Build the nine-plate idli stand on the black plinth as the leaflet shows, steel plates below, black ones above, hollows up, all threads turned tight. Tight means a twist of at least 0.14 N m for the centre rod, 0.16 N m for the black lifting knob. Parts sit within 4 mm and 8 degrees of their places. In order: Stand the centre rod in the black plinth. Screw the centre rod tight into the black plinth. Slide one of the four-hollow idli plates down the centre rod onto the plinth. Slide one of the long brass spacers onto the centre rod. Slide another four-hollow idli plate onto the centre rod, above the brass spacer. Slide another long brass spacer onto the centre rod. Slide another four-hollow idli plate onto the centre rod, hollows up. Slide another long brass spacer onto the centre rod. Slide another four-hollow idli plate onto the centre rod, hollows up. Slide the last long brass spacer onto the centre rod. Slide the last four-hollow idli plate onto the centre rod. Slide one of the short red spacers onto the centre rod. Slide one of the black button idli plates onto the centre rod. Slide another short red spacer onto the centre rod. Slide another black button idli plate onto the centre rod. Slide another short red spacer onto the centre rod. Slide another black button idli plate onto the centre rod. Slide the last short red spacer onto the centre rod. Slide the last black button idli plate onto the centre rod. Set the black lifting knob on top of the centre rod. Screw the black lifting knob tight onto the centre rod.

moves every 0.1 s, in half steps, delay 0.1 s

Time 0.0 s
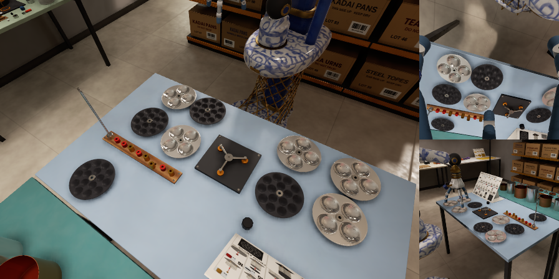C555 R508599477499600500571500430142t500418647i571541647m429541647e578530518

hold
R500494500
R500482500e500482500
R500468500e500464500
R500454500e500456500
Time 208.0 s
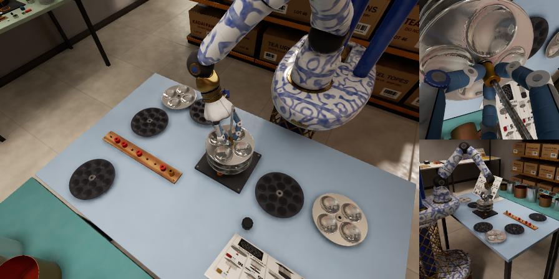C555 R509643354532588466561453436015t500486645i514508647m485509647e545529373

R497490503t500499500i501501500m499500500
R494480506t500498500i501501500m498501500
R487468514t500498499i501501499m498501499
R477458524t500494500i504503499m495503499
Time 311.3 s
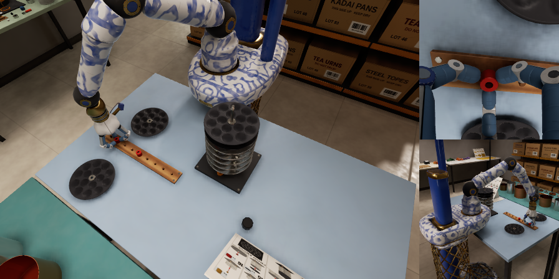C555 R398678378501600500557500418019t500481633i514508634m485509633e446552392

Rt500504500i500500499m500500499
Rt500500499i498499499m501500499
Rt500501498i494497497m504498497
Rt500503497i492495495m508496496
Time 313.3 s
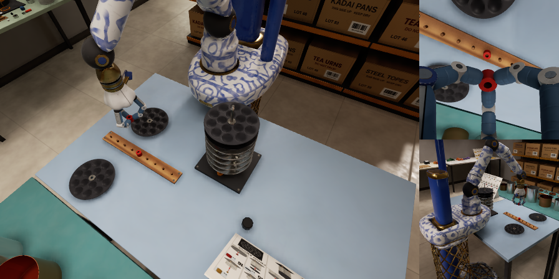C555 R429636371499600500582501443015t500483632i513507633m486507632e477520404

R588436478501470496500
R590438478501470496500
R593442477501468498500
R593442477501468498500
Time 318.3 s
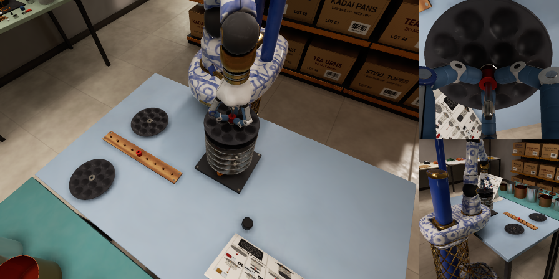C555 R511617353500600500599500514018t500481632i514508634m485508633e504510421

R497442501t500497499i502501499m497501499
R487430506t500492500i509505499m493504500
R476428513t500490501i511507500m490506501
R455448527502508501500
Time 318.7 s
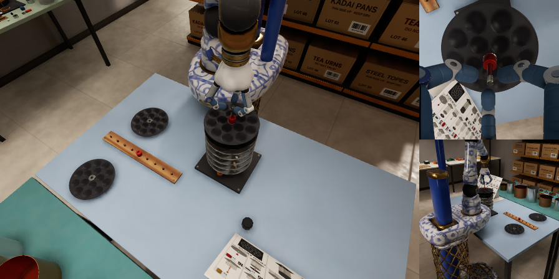C555 R509605354500600499599500514029t500475632i519511632m480510632e504508427

R436476539502518501500i505503500
R420506546501528498500t500499500m498502500
R416528551500536500500
R416542551502538501500
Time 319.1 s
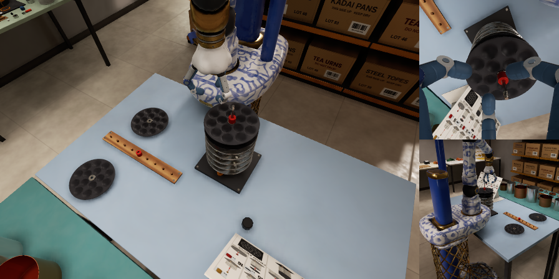C555 R495601363501600499600499499044t500470633i526515633m474514633e503507436

R417548549502540501500
R419554550501540503500
R422556549501540503500
R424556548501540503500
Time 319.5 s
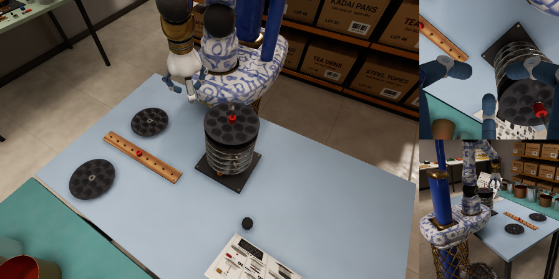C555 R477612373501600500595499470044t500470633i526515633m474515633e502507438

R423558545501540503500
R423562545501540503500
R425564546499542502500
R427566545499542502500
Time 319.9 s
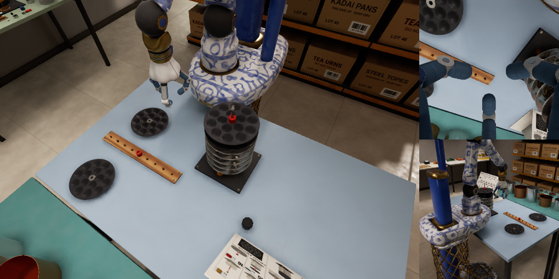C555 R461625383501600500582499443044t500470633i526515633m474515633e497508432

R429568545501540503500e458516437
R428570543501540503500
R429572541501540503500
R431574540501540503500
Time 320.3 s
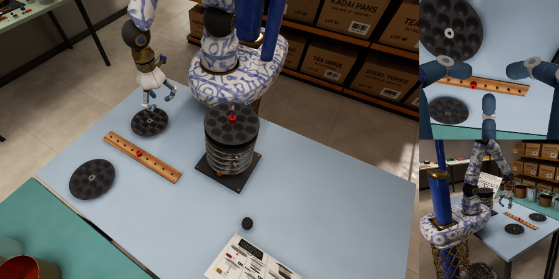C555 R445640393501600500561499421044t500470633i526515633m474515633e488511420

R434576538501536503500
R439580536499528502500
R446584534499520502500
R457580525499512502500
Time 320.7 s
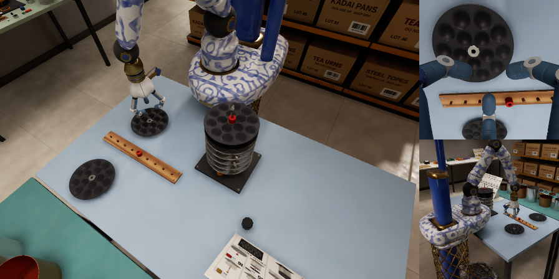C555 R432657401501600500541500409044t500470633i526515633m474515633e470521409

R471572515
R485552507
R495530502
R501514498
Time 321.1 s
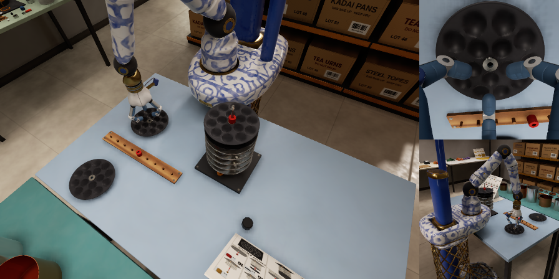C555 R426670404501600500538500407044t500470633i526515633m474515633e455531408

hold
hold
hold
R500506500i498499500m503499500
R500516500t500503500i496498500m505497500
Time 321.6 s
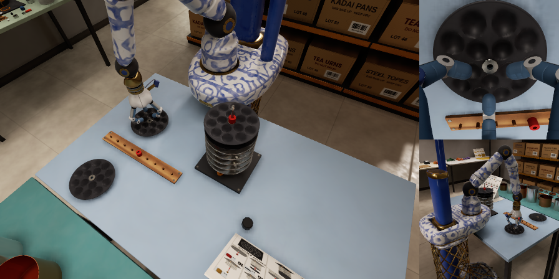C555 R426671404500600500538500407044t500470633i526515633m474515633e453532408

R498526499i496498500
R498530499t500505500i496498500m505497499
R501528498t500505500i496498500m505497499
R503522499i496498500m505497500
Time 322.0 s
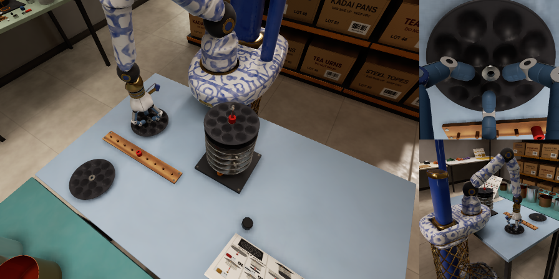C555 R426677404501600500538500407034t500474632i522513632m479512633e449536408

R500512500t500503500i496497500m504498500
R499506502t500503500i496497500m504498500
R500502500t500504500i496497500m504498500
Rt500504500i496498500m504498500
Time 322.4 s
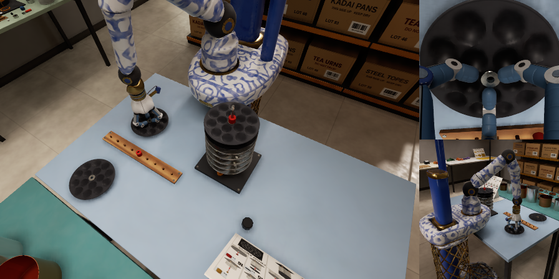C555 R426679404500600500538500407023t500478632i517510632m485509632e447538408

Rt500504500i500501500m504498500
Rt500504500i500501500m499500500
Rt500504500
Rt500504500
Rt500500499i498498499m503498499
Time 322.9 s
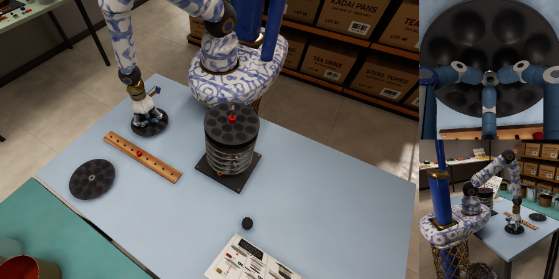C555 R426679404500600500538500407018t500485632i516510632m485508632e447538408

Rt500501498i495496497m505497497
hold
Rm505498498
hold
R500496500t500503498m506499497
R500486500
R504468499i494497497
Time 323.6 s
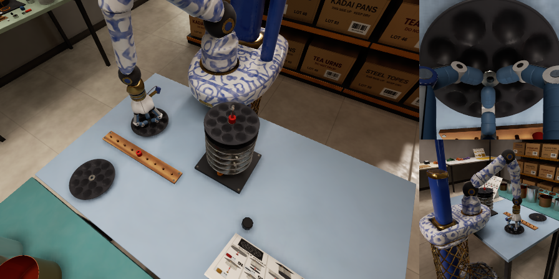C555 R426679404500600500538500407017t500484632i516509632m486507632e448537408

R510448497500498500500t500503499e547460493
R517428489500494500500t500502499i495497497e568448492
R527416482500490500500t500503499i494497497m506498497
R538412477500480500500
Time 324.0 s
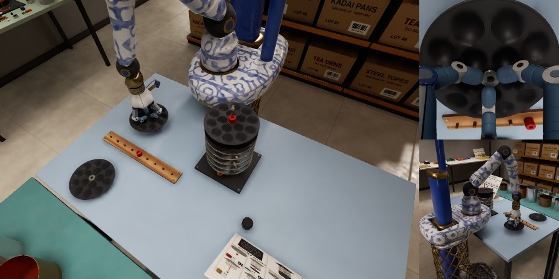C555 R428669402500600500540500408017t500484632i516509632m486507632e456530407

R545408473500470500500
R548410470503466499500t500503498i494497496
R552412467503464499500
R554414466501462498500
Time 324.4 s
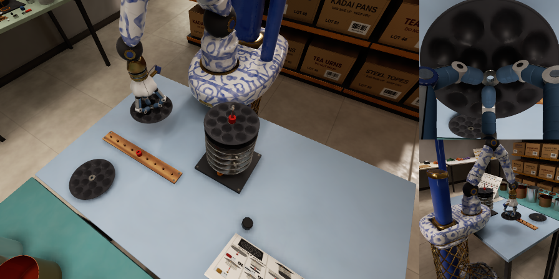C555 R439647396500600500559500419017t500484632i516509633m486507632e481515414

R559414465501460498500
R561416466501460498500
R561420464501462498500
R562422462501462498500
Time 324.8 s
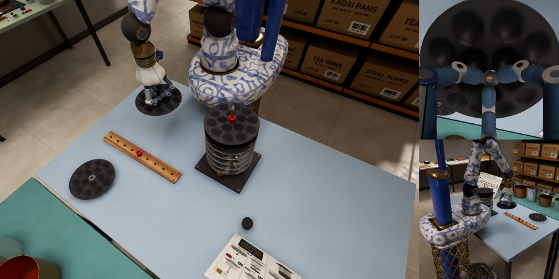C555 R451629389500600500579500439017t500484632i516509633m486507632e495508430

R565424459501462498500
R568426458501462498500
R570428457501460498500
R571432455501460498500
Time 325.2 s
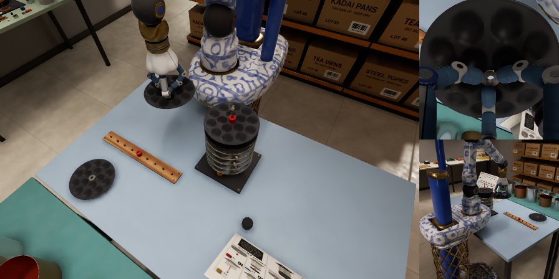C555 R463615382500600500592500460017t500484632i516509633m486507632e500507438

R573436454501462498500
R578442453501462498500
R581448450499462497500
R584458447499464497500
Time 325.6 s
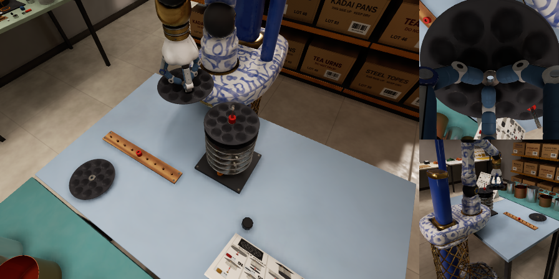C555 R482600371499600500600501491017t500484632i516509633m486507632e503507443

R587470446501466498500
R589488446501474498500
R585504449498482499500
R572520457
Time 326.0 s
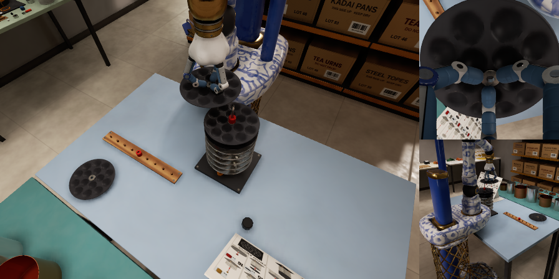C555 R498595361500600501599500511017t500484632i516509633m486507632e503507437

R556530467
R533528480
R516520491
R505510498
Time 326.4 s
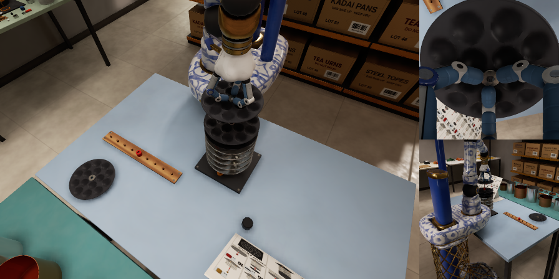C555 R510600354499600500599501515017t500484632i516509633m486507632e504508429

hold
hold
hold
R498500499
R499506497
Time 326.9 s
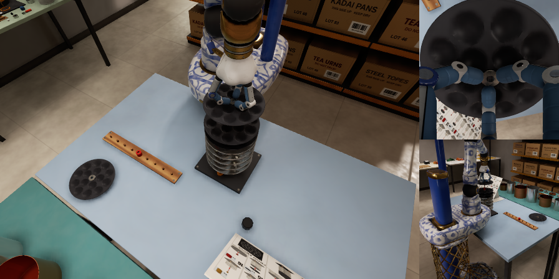C555 R511602353500600500599500515017t500484632i516509633m486507632e504508428

R497510497
R498510499
R500510500
R500508500
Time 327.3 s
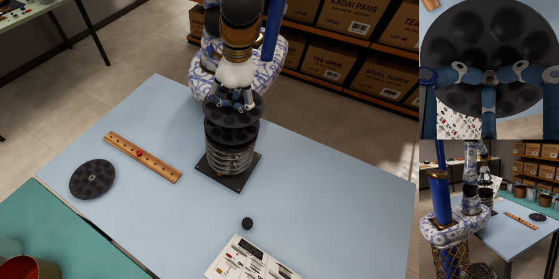C555 R510604353500600500599500515017t500484632i516509633m486507632e504508427

hold
hold
R499508502
R499518502
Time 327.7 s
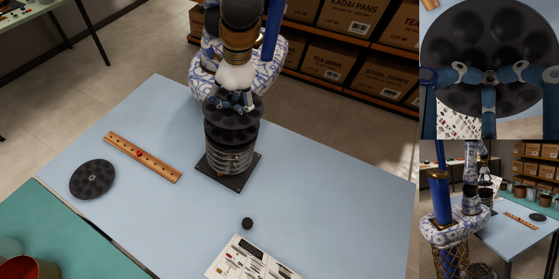C555 R510605353500600500599500515017t500484632i516509633m486507632e504508427

R500526500
R500532500
R499534502
R499528502
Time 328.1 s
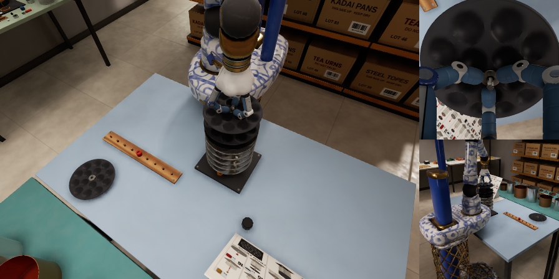C555 R510610353500600500599500515017t500484632i516509633m486507632e504509424

R499520502
R500512500
hold
hold
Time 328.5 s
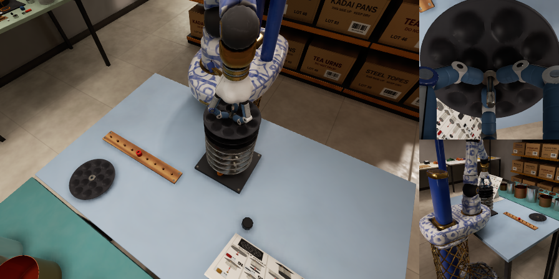C555 R510615353500600500599500515017t500484632i516509633m486507632e504509421

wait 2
Rt500502499i495498498m505499498
R499496502t500501499i498499499m502500499
R499488502t500499500i501500500m499500500
R500480500t500498500i501501500m499501500
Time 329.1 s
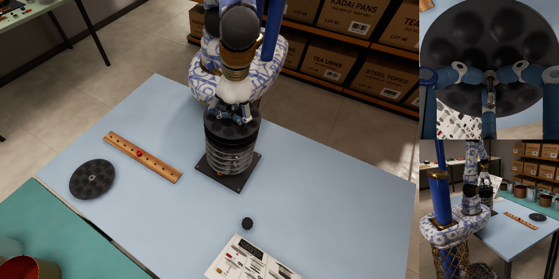C555 R510615353500600500599500515017t500484632i516509633m486508633e504509422

R499464502t500497500i503502500m498501500
R495452502t500492500i506504500m493504500
R478448503t500488501i510506500m489507500
R456456504503504499500i507504500
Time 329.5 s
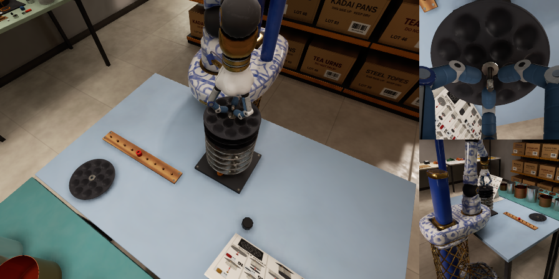C555 R509606353500600499599500515027t500478632i520511633m482510633e504508427

R432482506503514499500t500495500
R414508508500522500500i501501500
R405528511499530502500
R404540509499534502500
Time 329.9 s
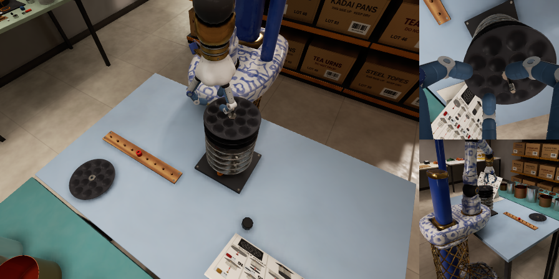C555 R497603355501600500600499506043t500470633i526514633m475515633e502508429

R406548509502536501500
R408550510502536501500
R410554509499536502500
R410558509499538502500
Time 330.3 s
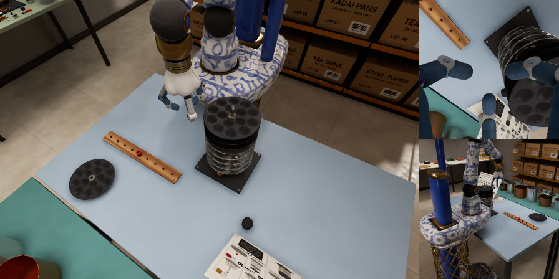C555 R476613357501600501598499480043t500470633i526515633m474515633e498509423

R412560510499538502500
R412560510499536502500e472522448
R416562509499536502500
R419566508499536504500
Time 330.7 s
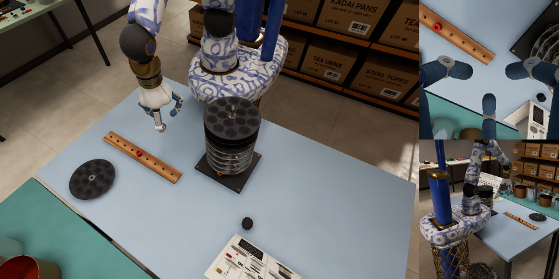C555 R455628359501600500587499451043t500470633i526515633m474515633e489515409

R421570507499538504500
R423572507499538502500
R428576507499536502500
R430582505499532502500
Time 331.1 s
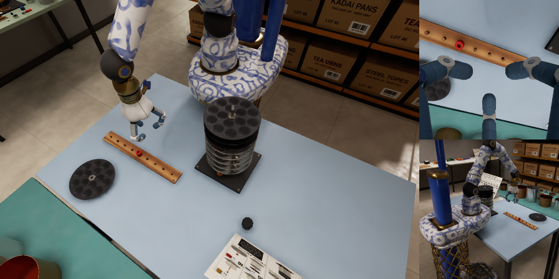C555 R440641360501600500573499432043t500470633i526515633m474515633e481521400

R439586504499526502500
R450588504499520502500
R465584503499512502500
R478574501
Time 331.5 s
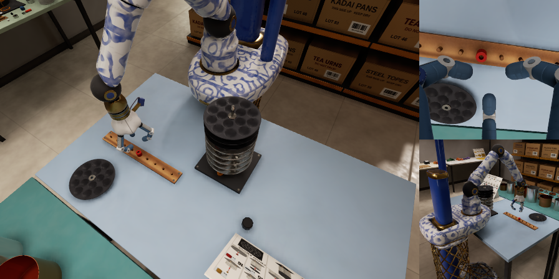C555 R427659362501600501558500418043t500470633i526515633m474515633e468534391

R489552500
R496530501
R500512500
R503504499
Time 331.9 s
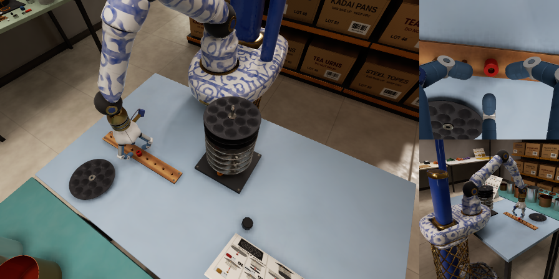C555 R423671362500600501556500417043t500470633i526515633m474515633e462542387

hold
hold
R500506500t500504500i497499500m503498500
R501514498t500506500i495498500m505497500
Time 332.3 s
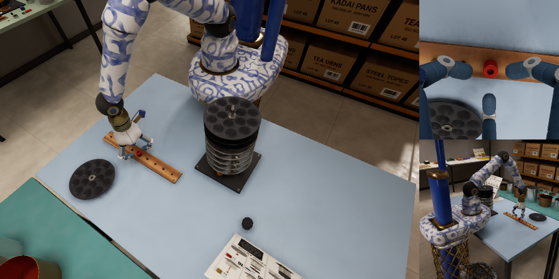C555 R423671362500600500556500417043t500470633i526515633m474515633e462542387

R501522498t500506500i496497500
R501526498t500504500i496497500m505497500
R500524500t500503500i496497500m505497500
R500516500i495498500m505497500
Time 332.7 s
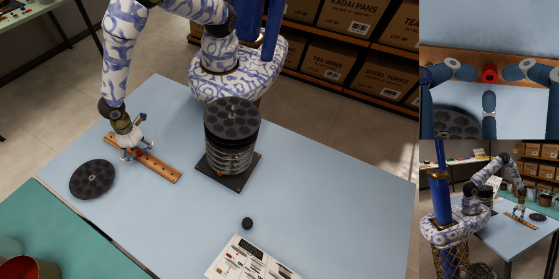C555 R424676362500600500556500417030t500477633i521512633m480512633e460546385

R500508500t500503500i495498500m505497500
Rt500503500i495498500m505497500
Rt500504500i496497500m505497500
R500500500t500504500i496497500m505497500
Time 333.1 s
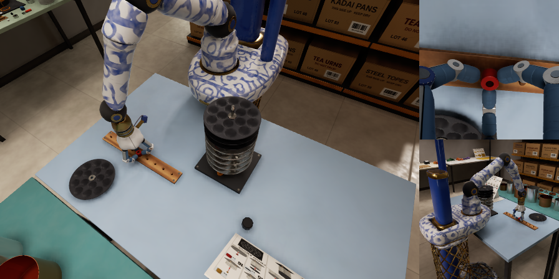C555 R424678361500600500556500417019t500481633i515509633m486508633e459546385

Rt500504500i500500499m500500499
Rt500500499i498499498m502499498
Rt500501498i495497497m505497496
Rt500503497i492495495m508495495
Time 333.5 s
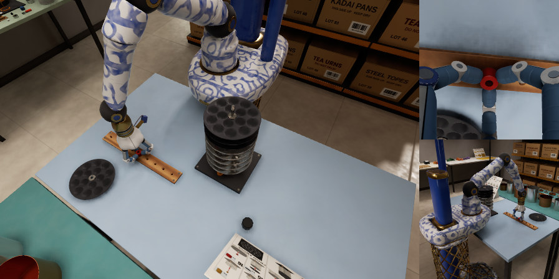C555 R423678361500600500556500417017t500483633i515509633m486508633e459546385

R500498500t500505497i492495495m509495495
R499494502
R499482502e510488501
R502470501e518480504
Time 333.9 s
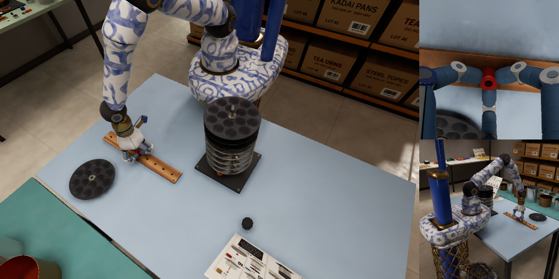C555 R424677361500600500556500417015t500483632i514508632m488507633e460545385

R508448501500498500500e525464513
R518428498500494500500e537448521
R531412496500488500500e550438528
R544406494500480500500
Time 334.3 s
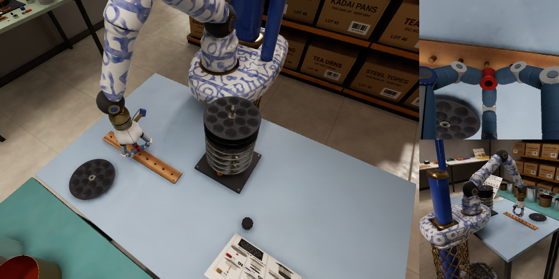C555 R425667361500600500558500418015t500483632i514508632m488507633e465539388

R556406492501470498500
R564410493501464498500
R568414492501464498500
R574416490503464499500
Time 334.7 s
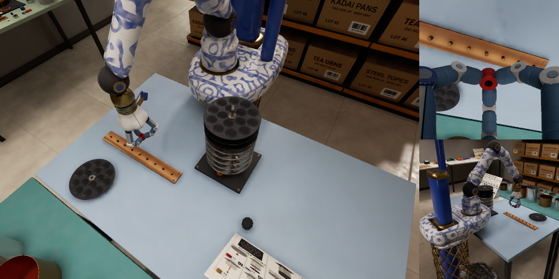C555 R438645360500600499575500434015t500483632i514508632m488507633e480522400

R576418488503462499500
R578422489501462498500
R582424490501464498500
R584426489501464498500
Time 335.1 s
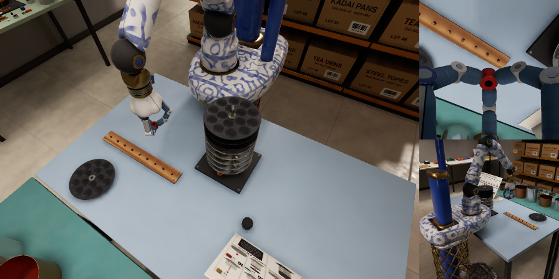C555 R453630358499600499588500453015t500483632i514508632m488507633e489515409

R586430490503464499500
R586432490503462499500
R589434489501462498500
R591436487501462498500
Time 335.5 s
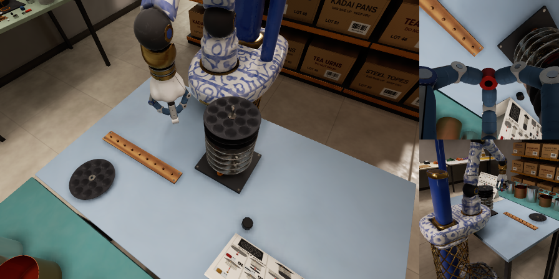C555 R473613356499600500598501482015t500483632i514508632m488507633e498509423

R596440487501464498500
R598446487501466498500
R600456486501472498500
R600470486501480498500
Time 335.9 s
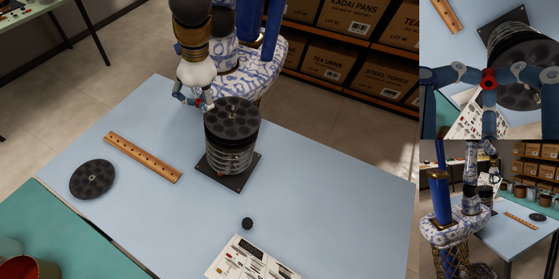C555 R493601353499600499600501507015t500483632i514508632m488507633e502508429

R589490489501488498500
R571506491
R544514494
R520516496501500498500i492496495m507495495
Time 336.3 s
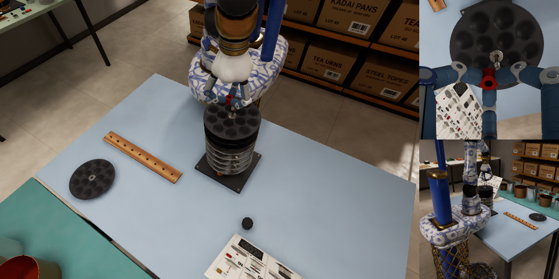C555 R511599351499600500599501515015t500483632i514508632m488507633e504508427

R506510500
hold
hold
hold
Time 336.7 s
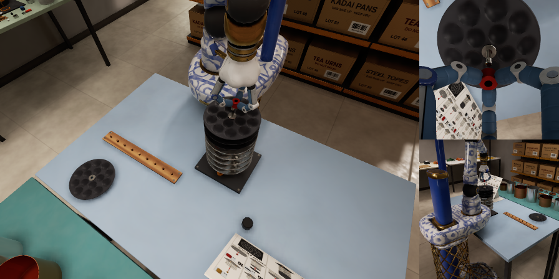C555 R512601351500600500599500515015t500483632i514508632m488507633e504509426

hold
R497500503
R493502508
R493504508
R493504508
